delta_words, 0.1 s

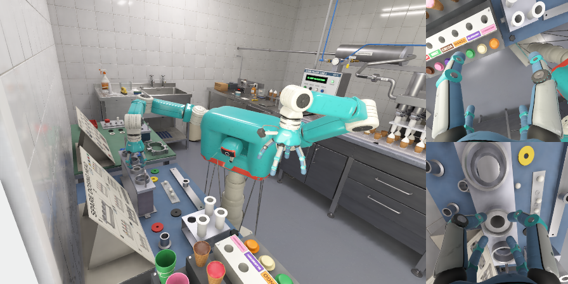R -330 530 904, 0 100 -1, 92 0 -39, 51, tips 0 -32 123, 32 0 123, 0 33 124, -32 0 124. L 248 318 612, 0 100 0, -83 0 56, 126, tips 0 73 123, 73 0 123, 0 -73 123, -73 0 123. Base. Camera 736, 3 39 92, 100 -8 0

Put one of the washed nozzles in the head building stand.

R right 17 up 30 near 7 open 18t500489500i510500500m500510500r489500500 L right 0 tipaway 0 B500500500
